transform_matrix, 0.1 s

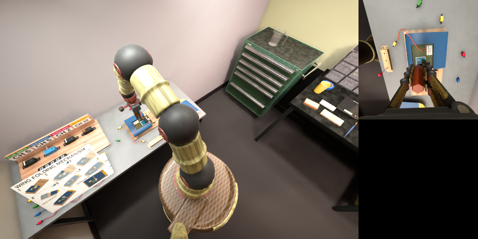R 589 -154 156, -1 -2 -100, 96 -28 -1, 21. Base. Camera 21 134 1046, 31 -42 -85, -80 -59 0
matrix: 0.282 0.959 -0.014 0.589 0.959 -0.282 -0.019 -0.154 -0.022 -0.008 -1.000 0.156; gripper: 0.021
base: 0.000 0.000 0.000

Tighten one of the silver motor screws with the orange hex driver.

matrix: -0.201 0.980 -0.004 0.586 0.979 0.201 -0.023 -0.154 -0.021 -0.009 -1.000 0.156; gripper: 0.012
